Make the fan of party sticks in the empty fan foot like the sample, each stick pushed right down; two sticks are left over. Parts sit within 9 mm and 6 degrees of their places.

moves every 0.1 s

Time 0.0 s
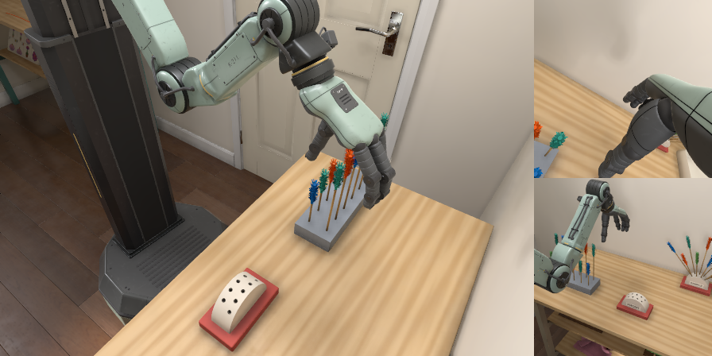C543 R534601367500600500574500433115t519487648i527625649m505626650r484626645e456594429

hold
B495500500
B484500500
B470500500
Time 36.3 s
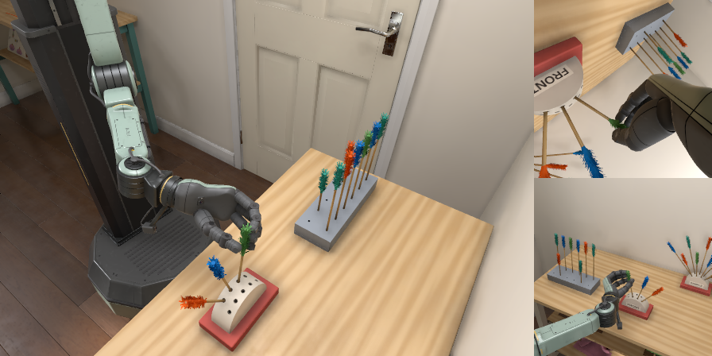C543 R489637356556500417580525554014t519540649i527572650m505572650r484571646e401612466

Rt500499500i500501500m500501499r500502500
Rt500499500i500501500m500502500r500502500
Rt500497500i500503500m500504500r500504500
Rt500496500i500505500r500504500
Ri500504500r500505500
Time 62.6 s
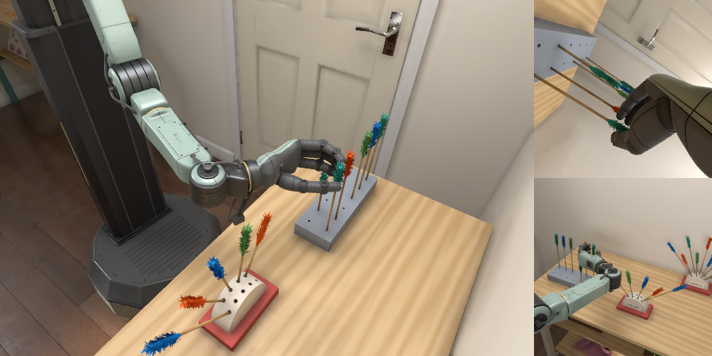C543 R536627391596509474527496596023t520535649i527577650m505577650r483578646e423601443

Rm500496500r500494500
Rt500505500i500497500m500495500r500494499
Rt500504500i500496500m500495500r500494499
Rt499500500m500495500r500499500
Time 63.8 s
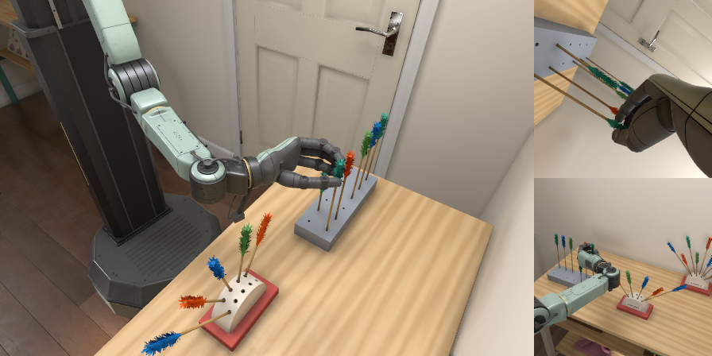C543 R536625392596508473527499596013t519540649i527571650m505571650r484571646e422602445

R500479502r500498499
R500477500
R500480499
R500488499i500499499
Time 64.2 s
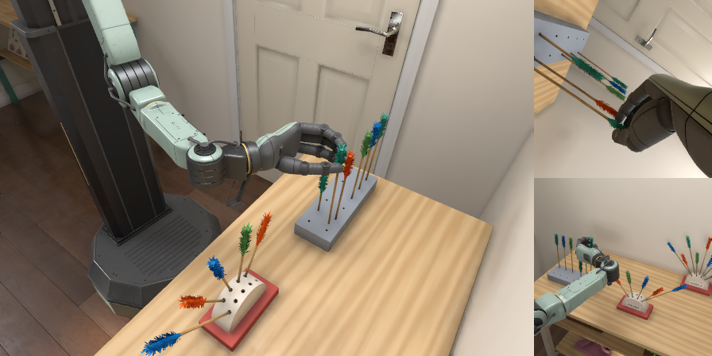C543 R536616393596507473527499596012t519540649i527572650m505571650r484569645e421603446

R500496500r501500500
hold
hold
R493498491500502500500
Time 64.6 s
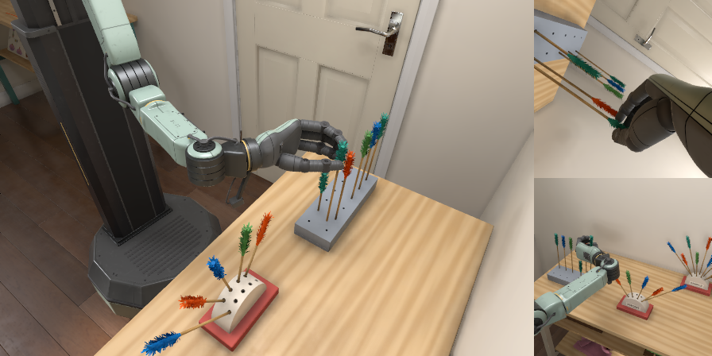C543 R536615393596507473527499596012t519540649i527572650m505571650r484570645e421603446

R484496481501504500500
R475494471503506500500
R470492465504509500500
R469491462504511500500
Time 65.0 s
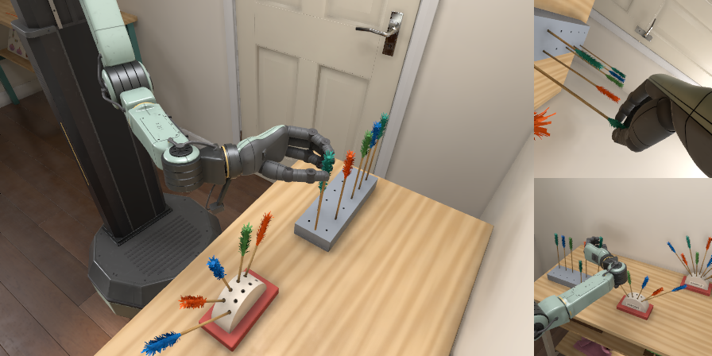C543 R526613380593509465536496593012t519540649i527572650m505571650r484570645e417604445

R469491461504511499500
R469492461504512499500
R469492461504512500500
R469492461505513500500
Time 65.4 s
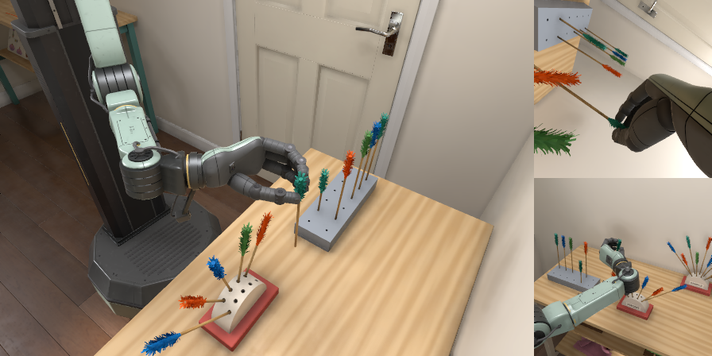C543 R512609362586511450551490585012t519540649i527572650m505571650r484570645e412604442

R468492461505514499500
R467493462505514499500
R467494463505514500500
R466496464505515500500
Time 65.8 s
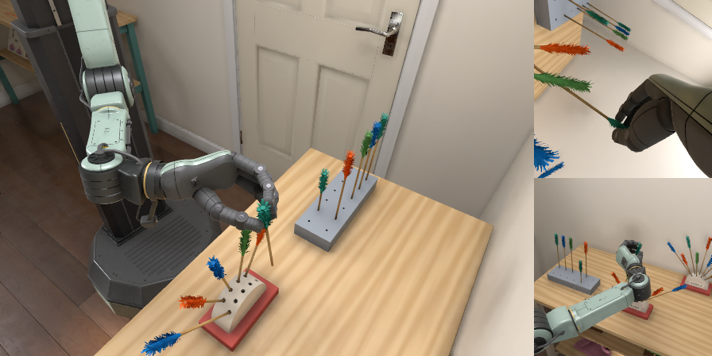C543 R499607346576515436565483574012t519540649i527572650m505571650r484570645e408603440

R465497465505515499500
R464499467506516499500
R464501470506516500500
R470505478505515500500
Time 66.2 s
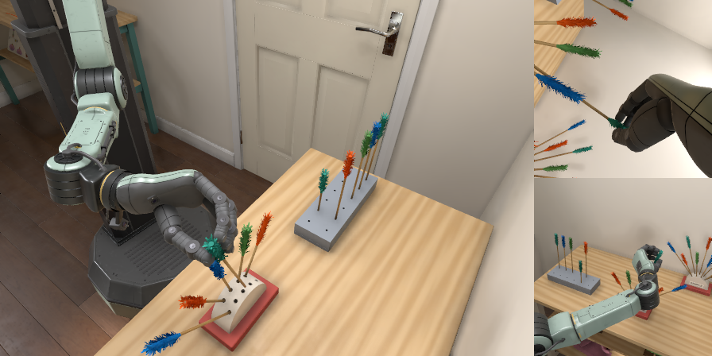C543 R482606330559521422580477555012t519540649i527572650m505571650r484570645e404604439

R479507487504513500500
R490510496503509500500
R498510501502505500500
R501507502501503500500
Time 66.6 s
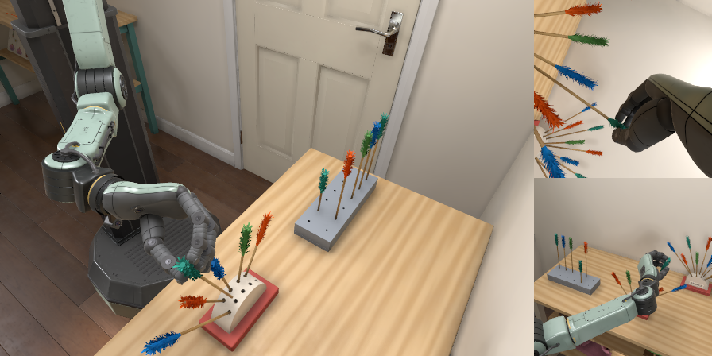C543 R474610325546525415588474540012t519540649i527572650m505571650r484570645e403605443

hold
R500500500
hold
hold
R500502500499500500500
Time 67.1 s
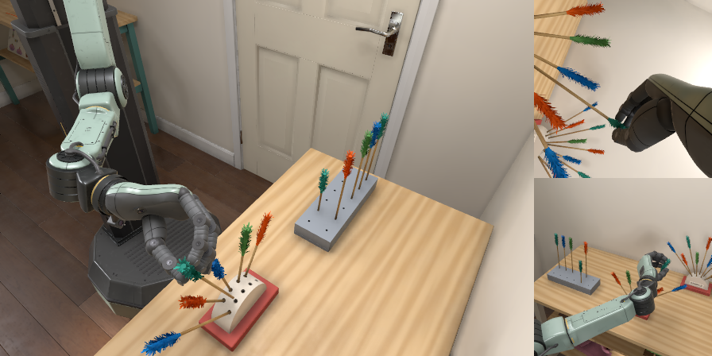C543 R474611325545526414589474538012t519540649i527572650m505571650r484570645e403606444

R500503500498501499500
R500505501
R501505502
R501505502
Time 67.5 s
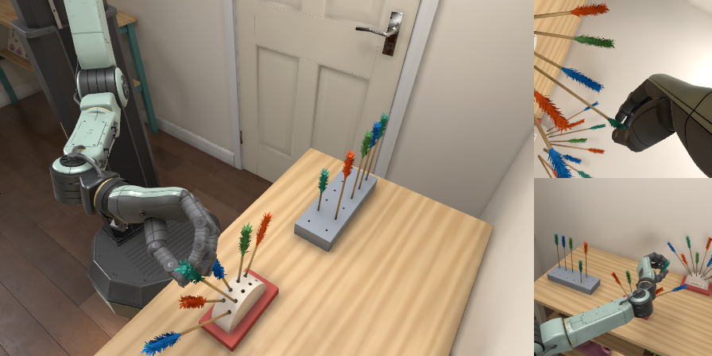C543 R474612325544524413589474538012t519540649i527572650m505571650r484570645e403606445

R501505502
R501504501
hold
hold
